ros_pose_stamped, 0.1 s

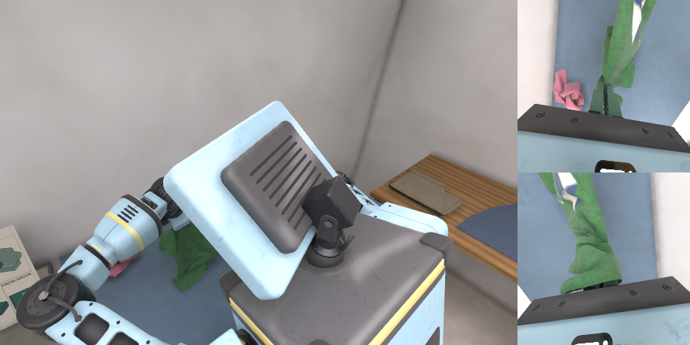R 552 -131 246, 37 14 -92, 93 -5 36, 2. L 551 113 267, 35 -14 -93, -94 -3 -35, 4. Base. Camera -85 290 911, 64 -51 -57, -61 -79 2
right_pose: {position: {x: 0.5516, y: -0.1314, z: 0.2460}, orientation: {x: 0.703, y: 0.683, z: 0.183, w: 0.081}}
right_gripper: {position: 0.0025}
left_pose: {position: {x: 0.5513, y: 0.1133, z: 0.2666}, orientation: {x: -0.697, y: 0.691, z: -0.176, w: 0.075}}
left_gripper: {position: 0.0041}
base: {forward: 0.0000, left: 0.0000, turn_left: 0.000}

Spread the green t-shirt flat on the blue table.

right_pose: {position: {x: 0.5515, y: -0.1322, z: 0.2747}, orientation: {x: 0.700, y: 0.678, z: 0.199, w: 0.101}}
right_gripper: {position: 0.0002}
left_pose: {position: {x: 0.5498, y: 0.1151, z: 0.3004}, orientation: {x: -0.694, y: 0.686, z: -0.197, w: 0.095}}
left_gripper: {position: 0.0058}
base: {forward: -0.0001, left: -0.0001, turn_left: 0.000}
